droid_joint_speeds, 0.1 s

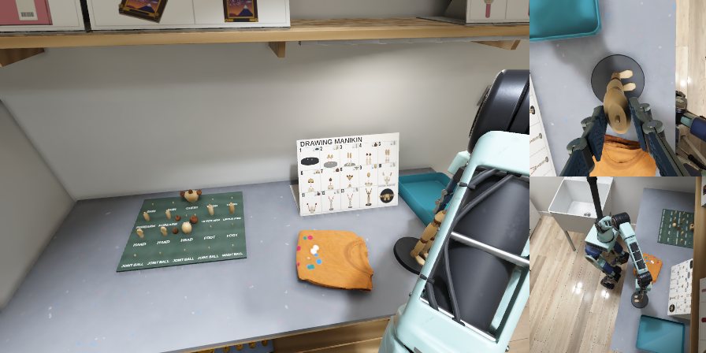R joints 28 36 -16 79 10 66 24, 476 -353 999, 0 1 -100, -94 -35 0, 32. Torso joints 345. Base. Head 3 39. Camera 6 139 1492, 78 4 -63, 5 -100 0

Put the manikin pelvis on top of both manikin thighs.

[0.01, 0.04, 0.01, 0.02, 0.01, -0.05, -0.01, 1.00, 0.000, 0.000, 0.000, 0.00, 0.00, 0.00]
